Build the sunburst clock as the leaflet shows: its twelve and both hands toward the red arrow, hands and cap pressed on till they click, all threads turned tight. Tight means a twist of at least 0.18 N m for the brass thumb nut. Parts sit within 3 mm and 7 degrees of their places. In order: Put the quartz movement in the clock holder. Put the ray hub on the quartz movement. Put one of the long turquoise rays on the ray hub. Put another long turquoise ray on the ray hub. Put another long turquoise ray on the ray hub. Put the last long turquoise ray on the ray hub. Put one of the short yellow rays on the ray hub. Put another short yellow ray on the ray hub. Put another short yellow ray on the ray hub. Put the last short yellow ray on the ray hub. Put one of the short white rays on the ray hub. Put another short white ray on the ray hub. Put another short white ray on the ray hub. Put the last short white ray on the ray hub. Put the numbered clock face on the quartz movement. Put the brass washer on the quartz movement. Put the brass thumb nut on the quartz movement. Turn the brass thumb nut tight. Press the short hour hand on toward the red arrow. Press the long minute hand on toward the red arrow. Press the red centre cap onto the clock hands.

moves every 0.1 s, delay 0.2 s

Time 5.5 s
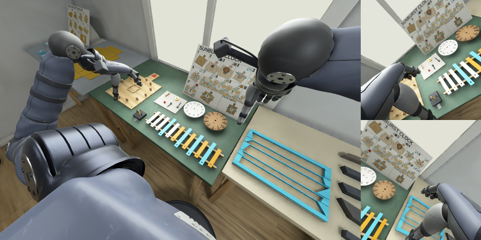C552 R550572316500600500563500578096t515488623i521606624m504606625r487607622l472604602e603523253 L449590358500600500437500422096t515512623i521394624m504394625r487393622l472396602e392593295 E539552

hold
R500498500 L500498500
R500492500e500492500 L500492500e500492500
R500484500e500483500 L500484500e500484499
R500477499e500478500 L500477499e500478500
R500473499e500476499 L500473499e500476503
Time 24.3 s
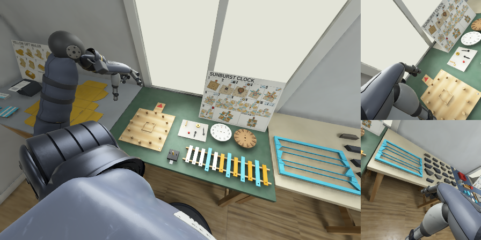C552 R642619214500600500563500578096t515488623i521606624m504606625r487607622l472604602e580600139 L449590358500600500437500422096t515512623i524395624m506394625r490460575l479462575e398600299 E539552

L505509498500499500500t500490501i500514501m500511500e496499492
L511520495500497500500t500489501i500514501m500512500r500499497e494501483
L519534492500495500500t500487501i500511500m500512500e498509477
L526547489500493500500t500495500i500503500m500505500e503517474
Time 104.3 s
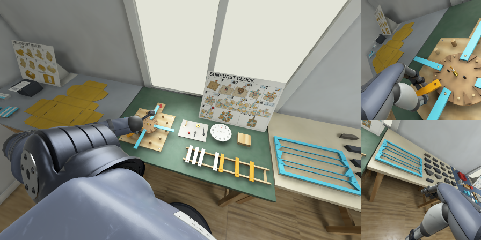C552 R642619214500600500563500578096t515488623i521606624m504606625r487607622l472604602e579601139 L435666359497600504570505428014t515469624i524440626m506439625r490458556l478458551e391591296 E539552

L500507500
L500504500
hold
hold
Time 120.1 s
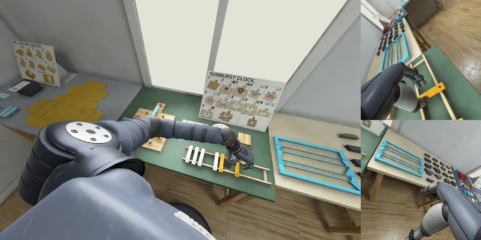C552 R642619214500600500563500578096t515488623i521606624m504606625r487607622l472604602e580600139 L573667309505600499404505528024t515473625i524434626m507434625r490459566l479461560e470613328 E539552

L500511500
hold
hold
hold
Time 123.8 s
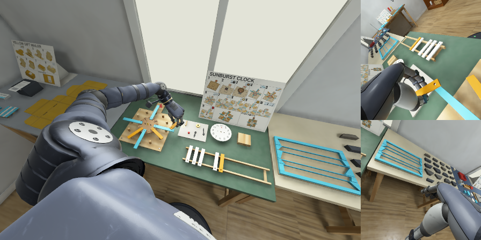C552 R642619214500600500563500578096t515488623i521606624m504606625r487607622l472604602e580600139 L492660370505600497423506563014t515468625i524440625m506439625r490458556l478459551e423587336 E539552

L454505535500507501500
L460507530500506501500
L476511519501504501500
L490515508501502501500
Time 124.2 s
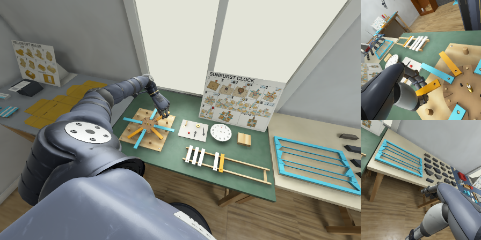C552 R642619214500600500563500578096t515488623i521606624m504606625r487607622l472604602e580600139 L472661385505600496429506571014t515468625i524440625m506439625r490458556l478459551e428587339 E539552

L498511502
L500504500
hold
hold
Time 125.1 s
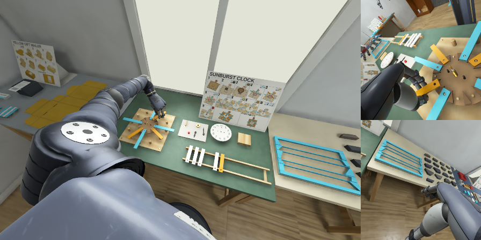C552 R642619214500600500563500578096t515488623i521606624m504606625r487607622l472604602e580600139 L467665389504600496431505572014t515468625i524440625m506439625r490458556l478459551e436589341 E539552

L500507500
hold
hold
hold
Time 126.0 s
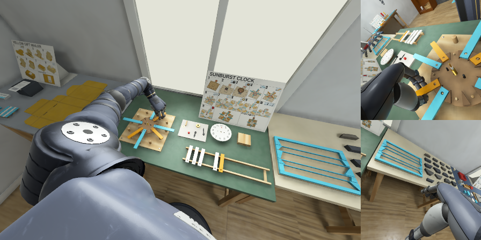C552 R642619214500600500563500578096t515488623i521606624m504606625r487607622l472604602e580600139 L467669389504600497428505569014t515468625i524440625m506439625r490458556l478459551e438591341 E539552

hold
Lt502492498i499505499m500504499r500499499
Lt501497500i500502500m500501500r500499500
Lt500501500i500499500m500499500r500501500
Lt500502500i500498500m500498500r500501500
Lt500503500i500496500m500497500
Lt500504500i500496500m500496500
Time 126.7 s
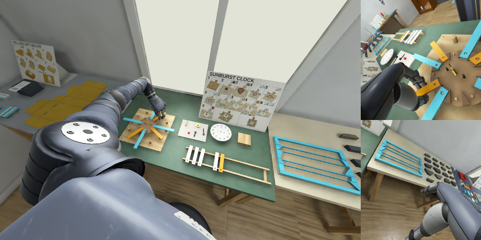C552 R642619214500600500563500578096t515488623i521606624m504606625r487607622l472604602e579600139 L467669389504600497428505569016t515469625i524439626m506438626r490458556l478459551e438591341 E539552

Li500496500r500500502l500501501
Lt500502500r500501504l501502503
Ll501501505
Lr500501506l500501504
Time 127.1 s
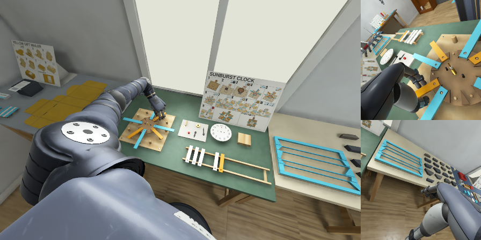C552 R642619214500600500563500578096t515488623i521606624m504606625r487607622l472604602e580600139 L467669389504600497428505569024t515473625i524434626m506434625r490459557l478459552e438591341 E539552

Lt500499500l500500502
Lr500500504l500500502
Lr500500502
Lr500500502
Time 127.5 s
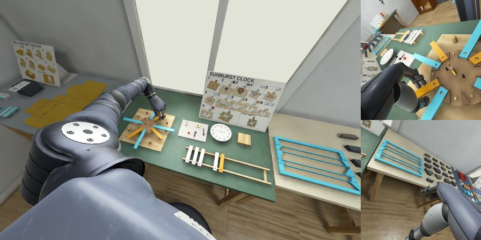C552 R642619214500600500563500578096t515488623i521606624m504606625r487607622l472604602e579600139 L467669389504600497428505569025t515473625i524434626m506434626r490460563l478461556e438591341 E539552

Ll500500502
L500498500t500498499i500502499m500501499l501500502
L502490498500499500500m500502500
L506483494t500498500m500502500e476489497
L519483483500497500500
L533487472500495500500
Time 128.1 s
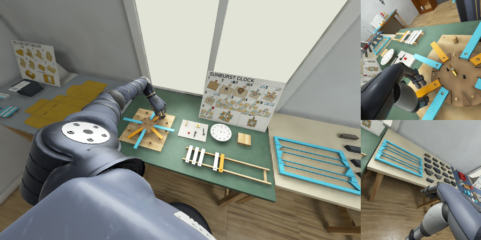C552 R641619214500600500563500578096t515488623i521606624m504606625r487607622l472604602e579600139 L467667389504600497428505569021t515471624i524435625m506434625r490460566l479461559e435590340 E539552

L543490464500494500500
L546493461500493499500
L547496460499492499500
L547497461499492499500e495498497
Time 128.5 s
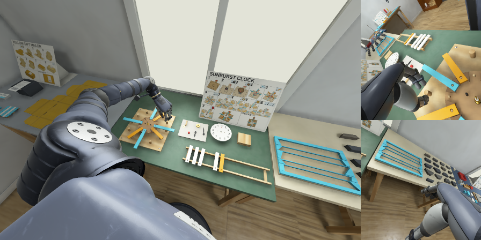C552 R642618214500600500563500578096t515488623i521606624m504606625r487607622l472604602e580600139 L479661379503600497424504565020t515470625i524436625m506436625r490460566l479461559e423586337 E539552

L547497461500493499500
L547497461500493499500
L547499460500493500500
L547499460500493500500
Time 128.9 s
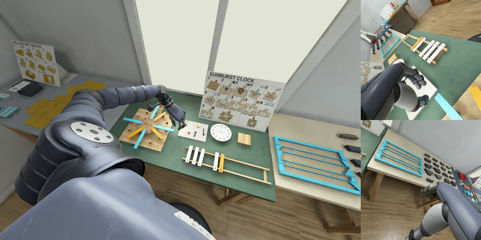C552 R642619214500600500563500578096t515488623i521606624m504606625r487607622l472604602e580600139 L499660362504600498417505556020t515470625i524436625m506436625r490460566l479461559e420586335 E539552

L546500461500493499500
L546500461500493499500
L546501461500493499500e525515504
L547501461500493499500
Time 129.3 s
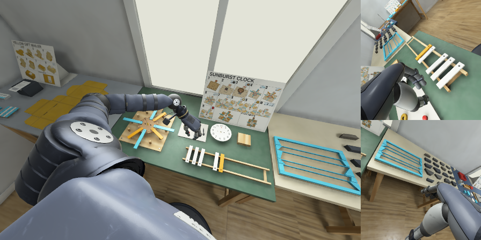C552 R642619214500600500563500578096t515488623i521606624m504606625r487607622l472604602e579600139 L519660345504600498412504547020t515470625i524436625m506436625r490460566l479461559e425591336 E539552

L547502461500493500500
L546503461500492500500
L542505464500493500500
L536507468499494499500
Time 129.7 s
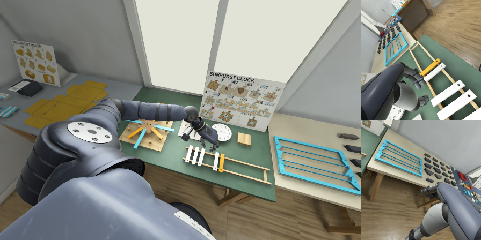C552 R642619214500600500563500578096t515488623i521606624m504606625r487607622l472604602e580600139 L539660328504600498408505538020t515470625i524436625m506436625r490460566l479461559e438598337 E539552

L523510479500496499500
L511513490
L503510497
L500505500500500500500
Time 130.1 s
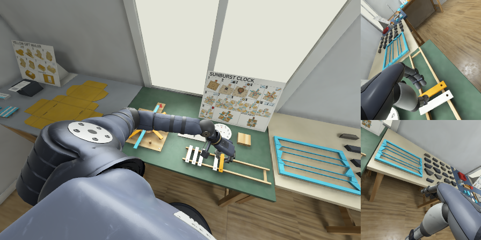C552 R641619214500600500563500578096t515488623i521606624m504606625r487607622l472604602e579600139 L554663315505600498405505530020t515470625i524436625m506436625r490460566l479461559e450607333 E539552

hold
hold
hold
hold
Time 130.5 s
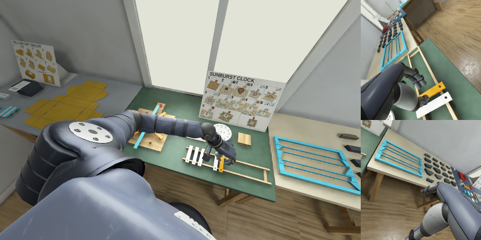C552 R642619214500600500563500578096t515488623i521606624m504606625r487607622l472604602e580600139 L555666315505600499405505530020t515470625i524436625m506436625r490460566l479461559e452609332 E539552

L500507500
L501514499
L502515498
L503510499
L502506499
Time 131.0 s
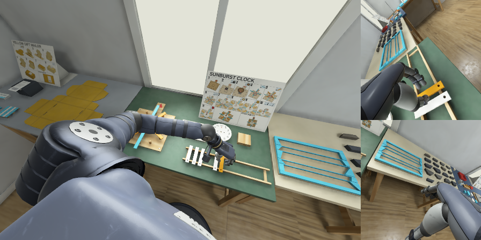C552 R642619214500600500563500578096t515488623i521606624m504606625r487607622l472604602e580600139 L555669315505600498405505530020t515470625i524436625m506436625r490460566l479461559e452610331 E539552

L502504499
L503503499
L502504500
L501503500
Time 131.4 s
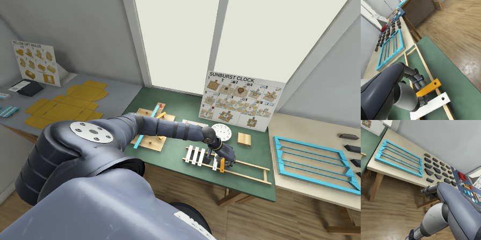C552 R642619214500600500563500578096t515488623i521606624m504606625r487607622l472604602e579600139 L556672314505600499405505530020t515470625i524436625m506436625r490460566l479461559e453611330 E539552

hold
hold
hold
Lt500495500i500504501m500505500
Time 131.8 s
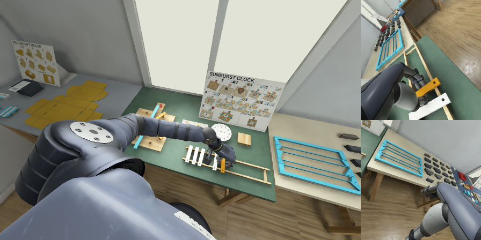C552 R642619214500600500563500578096t515488623i521606624m504606625r487607622l472604602e580600139 L556673314505600499405505530020t515470625i524436625m506436625r490460566l479461559e454611330 E539552

hold
Lt500494500i500505500m500505500
Lt500496499i499502499m500501499
L500500500t501492497i499503498m500503498r500500498l500500499
Lt501489496i499504498m500504498r500500497l500500497
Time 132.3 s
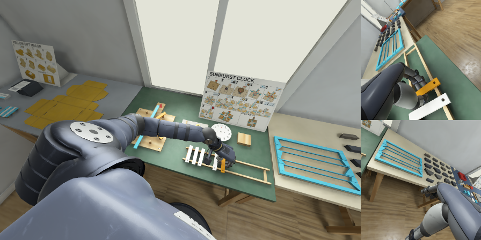C552 R642619214500600500563500578096t515488623i521606624m504606625r487607622l472604602e579600139 L556673314505600499405505530015t515468625i524438626m507439626r490460566l479461559e454611330 E539552

Lt501490497
Li499505499m499505498r500500497
Lr500500497l501499498
hold
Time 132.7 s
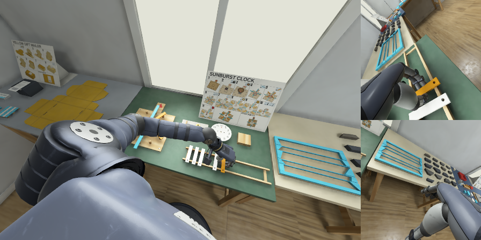C552 R642619214500600500563500578096t515488623i521606624m504606625r487607622l472604602e580600139 L556673314505600499405505530014t515467624i524438625m507438625r490460563l479461557e454611330 E539552

Lr500500497l501499498
Ll500500498e499504496
Le497512487
Lr500499497l500500498e497518480
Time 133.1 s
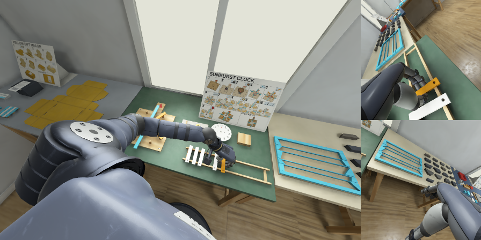C552 R642619214500600500563500578096t515488623i521606624m504606625r487607622l472604602e580600139 L556673314505600499405505530014t515467624i524438626m506439625r490460560l479460555e454611330 E539552

Le498520476
Le499521474
Lr500499499l500499499e501520473
Le503519473
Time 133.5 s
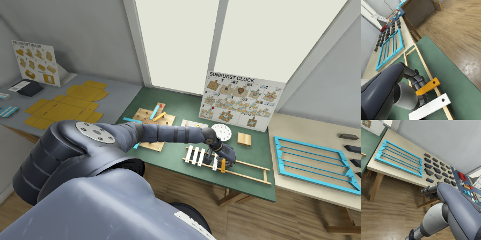C552 R642619214500600500563500578096t515488623i521606624m504606625r487607622l472604602e580600139 L557673314505600498405505530014t515467624i524438626m506439625r490459557l479460552e453618323 E539552

Le504516474
Lr499499499
hold
hold
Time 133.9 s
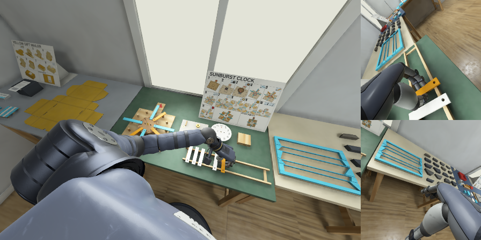C552 R642619214500600500563500578096t515488623i521606624m504606625r487607622l472604602e579600139 L556673314505600498405505530014t515467624i524438626m506439625r490458557l478459551e454626311 E539552

L499488501
L496475503500499500500
L483465511500495500500
L467464520500492500500
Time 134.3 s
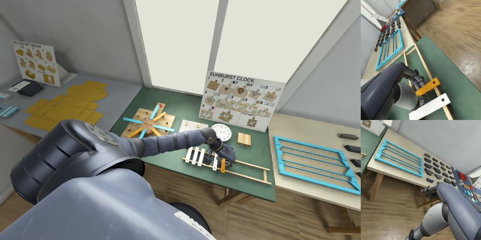C552 R642619214500600500563500578096t515488623i521606624m504606625r487607622l472604602e579600139 L556672314505600499405505530014t515467624i524438626m506439625r490458556l478458551e454626311 E539552

L455469528499489500500e458487506
L450477532499487501500
L447484533500487501500
L446487533500487501500t500490498r500499500
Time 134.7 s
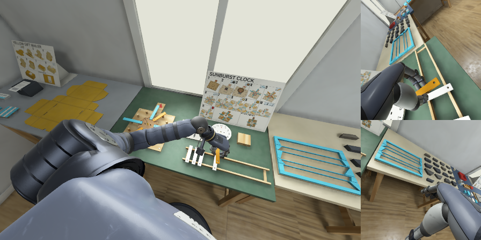C552 R641619214500600500563500578096t515488623i521606624m504606625r487607622l472604602e579600139 L544657322506600499402506519014t515467624i524438626m506439625r490458556l478458551e442622314 E539552

L446490534500486501500
L446492535500486501500
L445494534500486500500e455467492
L445495534500486500500e458466490
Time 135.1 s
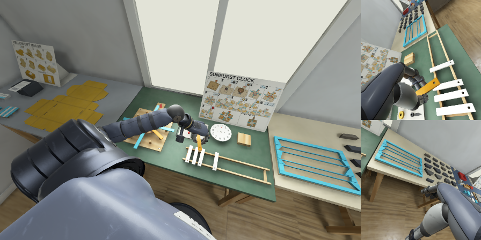C552 R642619214500600500563500578096t515488623i521606624m504606625r487607622l472604602e579600139 L522651336505600500400505499014t514467625i524438626m506439625r490457556l478458551e420611315 E539552

L445497534500486501500e463466489
L445498535500487501500e469469488
L445500535500487501500e475476484
L446501535500486501500
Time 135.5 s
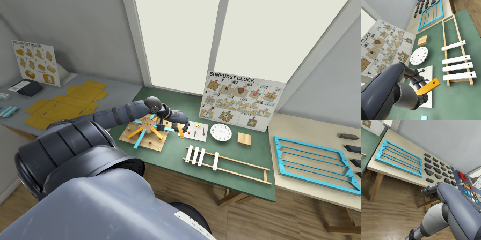C552 R642619214500600500563500578096t515488623i521606624m504606625r487607622l472604602e580600139 L498649351505600501402505479014t514467625i524438626m506439625r490457556l478458551e402597311 E539552

L445503535500486500500
L445504534500486500500
L445506534500486501500
L446508534501486501500
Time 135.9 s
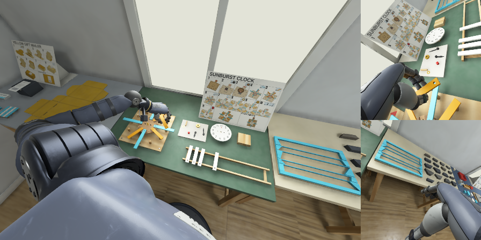C552 R642619214500600500563500578096t515488623i521606624m504606625r487607622l472604602e579600139 L475649366505600501409505460014t514467625i524438626m506439625r490457556l478458551e393589303 E539552

L446512534501486501500
L447515533500487500500
L454521529500488500500
L463526523500490501500
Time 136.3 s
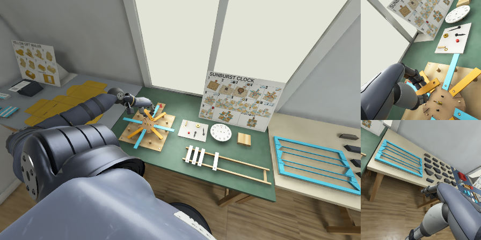C552 R642619214500600500563500578096t515488623i521606624m504606625r487607622l472604602e579600139 L452652380504600503419505442014t514467625i524438626m506439625r490457556l478458551e392591298 E539552

L479526514
L492522505
L500513500
hold
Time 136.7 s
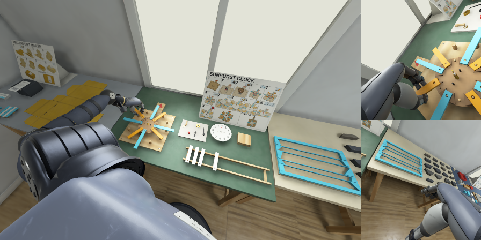C552 R642619214500600500563500578096t515488623i521606624m504606625r487607622l472604602e580600139 L436662390504600503427505432014t514467625i524438626m506439625r490457556l478458551e395595300 E539552

hold
L500500500
L500501500
L500504500500501500500
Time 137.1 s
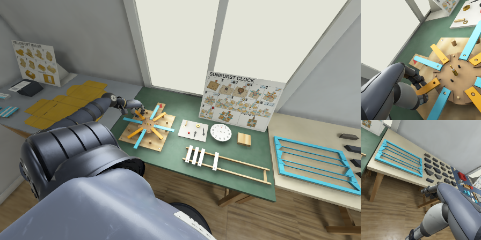C552 R642619214500600500563500578096t515488623i521606624m504606625r487607622l472604602e579600139 L436665390503600503427505432014t514467625i524438626m506439625r490457556l478458551e397597300 E539552

L500507499501502500500
L500508499
L500507499
L500504500
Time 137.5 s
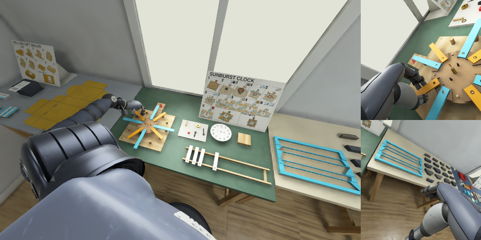C552 R642619214500600500563500578096t515488623i521606624m504606625r487607622l472604602e579600139 L436667390503600504426505433014t514467625i524438626m506439625r490457556l478458551e397598300 E539552

hold
hold
hold
Lt500495498i500502499m500502499
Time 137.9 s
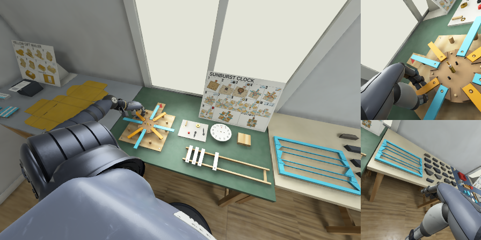C552 R642619214500600500563500578096t515488623i521606624m504606625r487607622l472604602e579600139 L436669390503600504426505433014t514467625i524438626m506439625r490457556l478458551e398599300 E539552

Lt500501500i500501500m500501500
Lt500502500i500498500m500499500
Lt500503500i500497500m500497500
Lt500503500i500496500m500496500
Lt500505500i500496500m500495500r500501502l500501501
